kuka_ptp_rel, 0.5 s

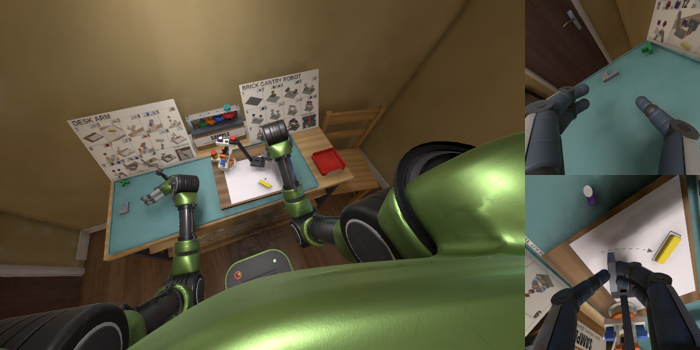R joints -3 9 118 -14 -89 -153, 545 -207 109, 4 10 -99, -90 44 1, 6, tips 0 -12 145, 12 11 147, -12 11 146. L joints -11 1 103 -40 -71 132, 541 329 72, 11 92 -39, 80 -31 -52, 65, tips 0 42 145, 12 -40 147, -12 -40 146. Torso joints 642. Base. Camera 96 -22 771, 47 -16 -87, -33 -94 0

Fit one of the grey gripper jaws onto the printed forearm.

R: GRIP(0.0)
L: PTP_REL {A1 8.86, A2 0.45, A3 -6.79, A4 -8.52, A5 13.57, A6 16.60}
L: GRIP(65.6)
